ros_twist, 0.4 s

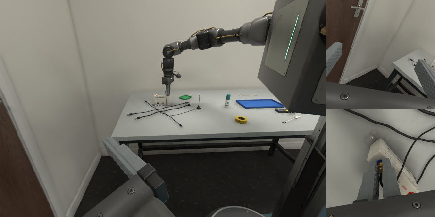R 608 -465 893, 0 -1 -100, 9 100 -1, 7. L 414 483 1109, 86 -50 -7, -48 -85 19, 110. Camera 282 544 1232, 31 -86 -40, -94 -34 -1

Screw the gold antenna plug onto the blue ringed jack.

right_twist: {linear: {x: 0.000, y: 0.000, z: 0.000}, angular: {x: 0.00, y: 0.00, z: 0.00}}
right_gripper: {position: 0.022}
left_twist: {linear: {x: 0.000, y: 0.000, z: 0.000}, angular: {x: 0.00, y: 0.00, z: 0.00}}
left_gripper: {position: 0.110}
